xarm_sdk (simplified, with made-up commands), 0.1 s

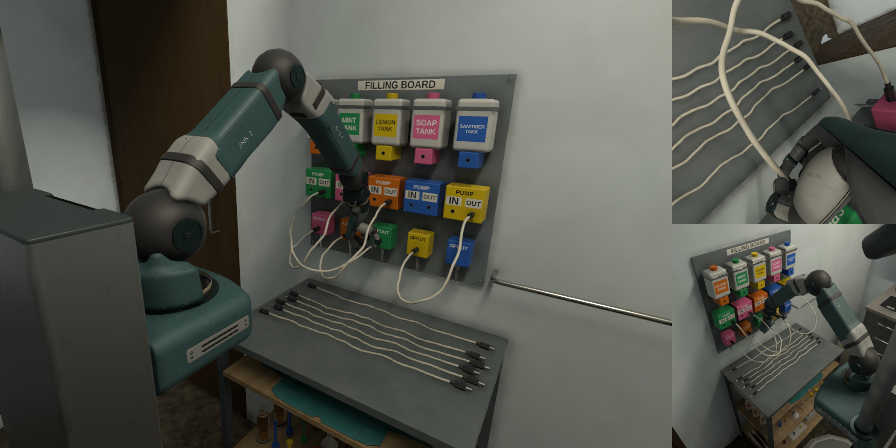R 670 -54 219, 36 -61 -71, 13 79 -60, 0, tips 17 35 106, 19 51 108, 7 46 63. Base. Camera -251 -489 591, 82 50 -28, 53 -85 3
arm.set_servo_cartesian([670.5, -53.5, 219.5, -139.5, 21.4, -172.3])
arm.set_gripper_position(0)
arm.move_thumb(17.3, 34.8, 106.1)
arm.move_index(19.2, 51.1, 107.9)
arm.move_middle(6.8, 45.6, 62.7)
base.move(0.0, 0.0, 0.0)

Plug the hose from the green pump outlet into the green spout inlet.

arm.set_servo_cartesian([672.8, -53.4, 219.8, -138.6, 23.7, -170.4])
arm.move_thumb(18.5, 42.2, 102.7)
arm.move_index(21.2, 42.4, 102.6)
arm.move_middle(6.8, 45.6, 62.9)
base.move(0.2, 0.0, 0.0)
